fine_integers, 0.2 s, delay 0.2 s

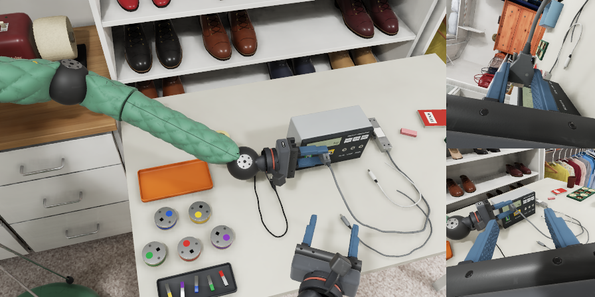R 533 -667 291, 96 23 -15, 25 -96 13, 66. L 789 -554 156, 65 -76 5, -4 -9 -99, 31. Camera 139 -671 946, 52 34 -79, 56 -83 1
53283,-66710,29052,-22996,-4286,-20023,6604,78949,-55380,15588,-7399,17618,-19060,3073

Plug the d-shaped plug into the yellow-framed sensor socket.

58051,-64395,25196,-25127,-10998,-21125,3100,78730,-55545,15659,-9831,17863,-21818,0
